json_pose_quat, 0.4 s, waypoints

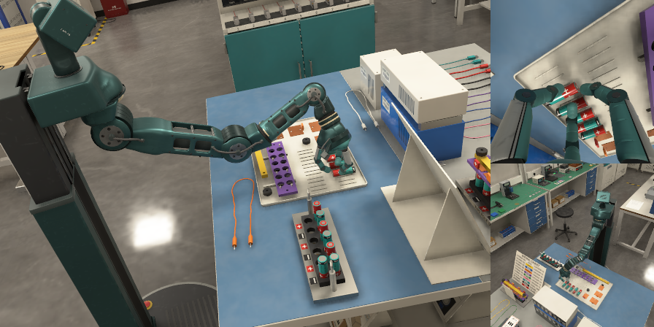R 660 -105 40, 2 9 -100, -31 95 8, 31, tips 0 -24 153, 20 12 152, -21 12 152. Base. Camera 202 -1139 880, 15 81 -57, 94 -29 -18
{"arm": {"position": [0.660, -0.105, 0.040], "rotation": [0.018, -0.157, 0.987, 0.042], "gripper": 0.031, "thumb": [0.000, -0.024, 0.153], "index": [0.020, 0.012, 0.152], "middle": [-0.021, 0.012, 0.152]}, "base": [0.000, 0.000, 0.000]}

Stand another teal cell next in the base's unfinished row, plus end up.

{"arm": {"position": [0.660, -0.105, 0.019], "rotation": [0.019, -0.157, 0.987, 0.042], "index": [0.021, 0.012, 0.152]}}
